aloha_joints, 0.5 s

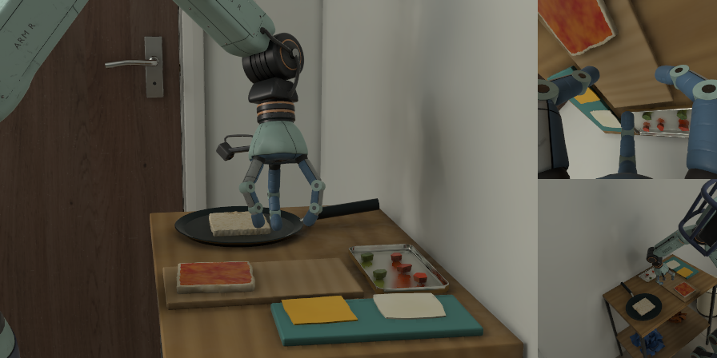R joints -19 20 100 -27 61 8, 439 67 86, -3 -36 -93, 89 41 -19, 70, tips 0 -43 147, 37 21 147, -37 22 147. Torso joints 152. Base. Camera 143 -1168 457, 21 95 -24, 98 -22 0
[-0.335, 0.352, 1.753, -0.468, 1.058, 0.147, 0.49, 0.000, -0.043, 0.147, 0.037, 0.021, 0.147, -0.037, 0.022, 0.147, 0.152, 0.000, 0.000, 0.000]

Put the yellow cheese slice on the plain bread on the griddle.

[-0.033, 0.286, 1.825, -0.388, 0.896, -0.189, 0.49, 0.000, -0.043, 0.147, 0.038, 0.021, 0.147, -0.037, 0.022, 0.147, 0.152, 0.000, 0.000, 0.000]
